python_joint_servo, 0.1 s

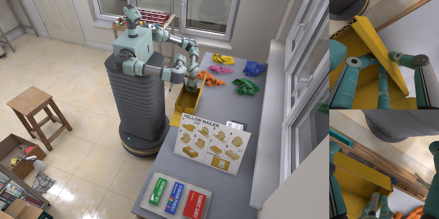R joints 86 -3 -106 107 120 -93 45, 298 70 870, -17 -9 -98, -3 100 -9, 142, tips 0 -92 141, 79 46 141, -79 46 141. L joints 64 29 -87 104 100 -112 24, 441 132 795, 0 10 -99, -3 99 10, 7, tips 0 17 144, 6 -6 142, -6 -6 141. Torso joints 385. Base. Camera 752 -1170 2036, -27 61 -75, 93 37 -3
right.servo_j([1.498, -0.047, -1.849, 1.860, 2.098, -1.629, 0.786])
right.gripper.move(0.142)
right.move_thumb(0.000, -0.092, 0.141)
right.move_index(0.079, 0.046, 0.141)
right.move_middle(-0.079, 0.046, 0.141)
left.servo_j([1.118, 0.505, -1.522, 1.816, 1.751, -1.954, 0.412])
left.gripper.move(0.007)
left.move_thumb(0.000, 0.017, 0.144)
left.move_index(0.006, -0.006, 0.142)
left.move_middle(-0.006, -0.006, 0.141)
torso.move(0.385)
base.move(0.000, 0.000, 0.000)

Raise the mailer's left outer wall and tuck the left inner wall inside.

right.servo_j([1.462, -0.077, -1.857, 1.781, 2.078, -1.629, 0.746])
right.move_middle(-0.079, 0.046, 0.140)
left.servo_j([1.108, 0.505, -1.519, 1.808, 1.745, -1.945, 0.400])
left.gripper.move(0.000)
left.move_thumb(0.000, 0.008, 0.140)
left.move_index(0.000, 0.000, 0.137)
left.move_middle(0.000, 0.000, 0.137)
